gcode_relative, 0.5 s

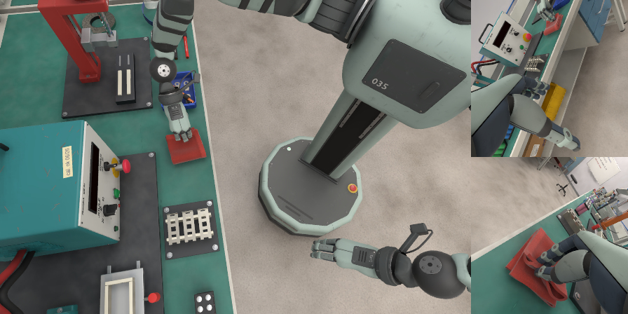R 384 -410 31, 4 6 -100, 60 80 7, 1, tips 12 29 106, 21 42 106, 6 44 107, -8 34 55. L 446 90 121, 0 -1 -100, -26 96 -1, 81, tips 13 10 103, 18 -89 104, 3 -89 105, -11 -90 102. Camera 637 -78 760, -35 -22 -91, -58 81 3

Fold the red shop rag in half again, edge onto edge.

T1 G91 G1 X-0.1 Y0.6 Z4.1 A0.0 B0.0 C0.0 S0.0
T1 M100 (thumb) 4.9 22.7 -19.3
T1 M100 (index) -4.6 -12.3 -7.5
T1 M100 (middle) -2.0 -11.1 -9.3
T1 M100 (ring) 0.0 0.1 -3.9
